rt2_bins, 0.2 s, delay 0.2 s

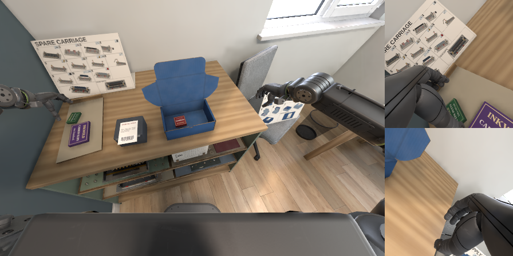R 557 -308 943, 17 4 -98, 95 26 17, 36, tips 13 15 104, 18 63 105, 3 63 105, -11 63 102, -23 65 91. L 519 562 927, 7 0 -100, -100 -4 -7, 81, tips 12 11 103, 18 -88 105, 3 -89 105, -11 -90 103, -24 -88 86. Base. Head 0 54. Camera 125 1 1339, 58 0 -81, 0 -100 0

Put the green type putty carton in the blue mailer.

0 128 128 128 128 128 128 141 128 128 128 128 128 128 128 128 128 128 128 128 128 128 128 129 129 127 128 128 129 1 128 128 128 128 128 128 128 128 128 128 128 128 128 128 128 128 128 128 128 128
